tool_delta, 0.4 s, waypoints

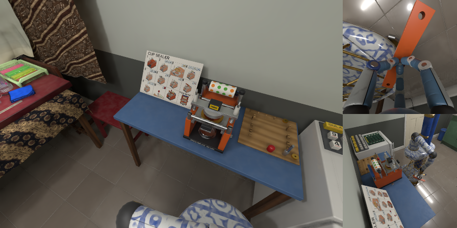R -60 1141 92, 0 100 0, 0 0 100, 4, tips 0 -11 145, 10 5 146, -8 4 144. Base. Camera 1479, 0 72 69, 100 0 0

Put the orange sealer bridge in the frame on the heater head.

R574552385500500503496t500510495i486491491m512495493
